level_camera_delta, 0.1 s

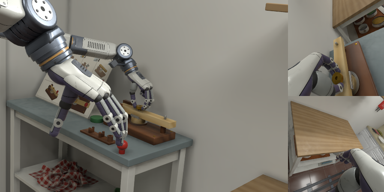R -82 247 680, 0 100 0, 100 0 1, 96, tips 15 -12 123, 21 106 124, 4 106 125, -13 107 122, -28 104 102. L 19 426 1538, 0 100 0, -90 0 43, 23, tips 16 -28 124, 23 -66 125, 6 -67 125, -10 -42 56, -22 -42 51. Base. Camera 1409, 2 24 97, 100 -8 0

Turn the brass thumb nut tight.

R501500500500500500500 L500500499499524499485t500484496i499507498m500507498r500500500l501501501 B500500500
